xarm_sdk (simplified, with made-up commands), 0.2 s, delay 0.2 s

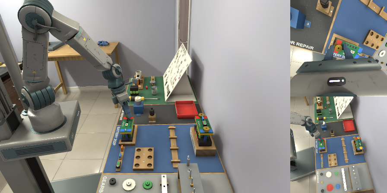R 449 -44 96, 21 -16 -97, 26 -94 21, 32. Base. Camera 439 -854 623, 11 87 -48, 99 -16 -6
arm.set_servo_cartesian([448.6, -44.3, 96.1, 167.7, -9.0, 17.2])
arm.set_gripper_position(247)
base.move(0.0, 0.0, 0.0)

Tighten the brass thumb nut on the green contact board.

arm.set_servo_cartesian([449.0, -44.9, 95.8, 176.3, 0.4, 64.2])
base.move(-0.1, 0.0, 0.0)
